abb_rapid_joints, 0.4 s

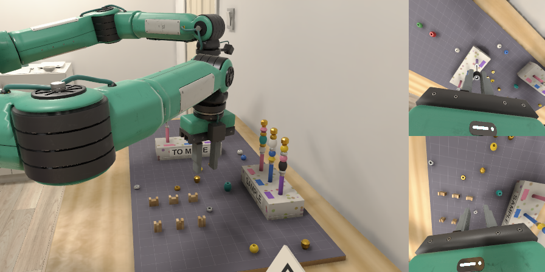R joints 93 33 -91 87 -84 88 124, 648 -146 104, -3 8 -100, 94 34 0, 32. L joints 103 24 -99 70 -78 91 -109, 714 144 169, 0 0 -100, 44 -90 0, 18. Torso joints 550. Base. Camera 497 -869 450, 19 92 -35, 98 -20 0
T_ROB_R: MoveAbsJ [92.8,32.9,-90.5,87.1,-83.7,88.2,124.0], vmax, fine, tool0;
T_ROB_R: g_MoveTo 31.6;
T_ROB_L: MoveAbsJ [103.2,23.8,-99.1,69.9,-77.5,90.6,-108.9], vmax, fine, tool0;
T_ROB_L: g_MoveTo 17.6;
Set_torso [549.8];
Set_base [0.0,0.0,0.0];

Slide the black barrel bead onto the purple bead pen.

T_ROB_R: MoveAbsJ [92.8,33.0,-90.5,87.2,-83.7,88.2,124.1], vmax, fine, tool0;
T_ROB_L: MoveAbsJ [100.3,24.2,-100.0,71.1,-79.4,87.5,-108.2], vmax, fine, tool0;
T_ROB_L: g_MoveTo 14.0;
